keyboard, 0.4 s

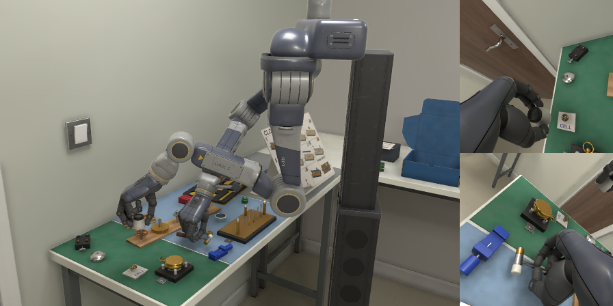R -91 645 1163, 0 100 0, -57 0 -82, 0, tips 16 38 105, 19 52 107, 6 44 65, -10 41 58, -21 41 52. L -231 508 1017, 0 100 0, 100 0 7, 26, tips 15 -26 124, 24 -67 125, 7 -66 125, -10 -43 56, -22 -42 50. Base. Camera 666, 0 30 95, 100 -2 0

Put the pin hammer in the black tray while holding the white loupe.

R> d6 r81 w15 q11 thumb 1 1 0 middle 0 1 -2 ring -1 2 -2 L> x15
